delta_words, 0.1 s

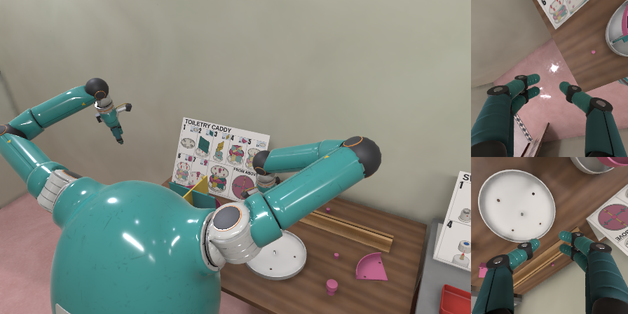R 83 807 925, 7 96 29, -41 -23 88, 30, tips 0 -24 145, 12 23 147, -12 23 146. L -457 656 1169, 1 94 34, 42 30 -86, 30, tips 0 24 146, 12 -23 147, -12 -23 147. Base. Camera 1753, -2 55 84, 100 3 0

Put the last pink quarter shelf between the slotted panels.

R right 64 down 14 near 5 tipnear 1 ccw 3 tipright 4 close 1t500500500i500500500m500500500 L right 0 open 1t500500500i500500500m500500500 B500500500
